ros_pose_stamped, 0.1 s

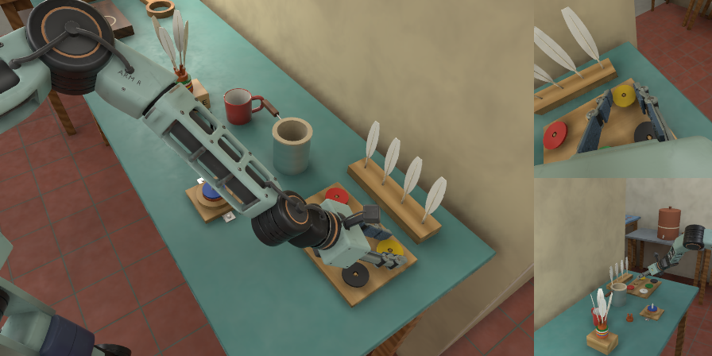R 704 288 43, 73 26 -63, 34 -94 0, 48. Base. Camera 504 -118 693, -5 65 -75, 100 7 0
pose: {position: {x: 0.7036, y: 0.2880, z: 0.0429}, orientation: {x: -0.889, y: -0.157, z: -0.423, w: 0.073}}
gripper: {position: 0.0476}
base: {forward: 0.0000, left: 0.0000, turn_left: 0.000}

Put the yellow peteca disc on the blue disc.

pose: {position: {x: 0.7011, y: 0.2898, z: 0.0529}, orientation: {x: -0.889, y: -0.157, z: -0.423, w: 0.073}}
gripper: {position: 0.0435}
base: {forward: 0.0000, left: 0.0001, turn_left: 0.000}
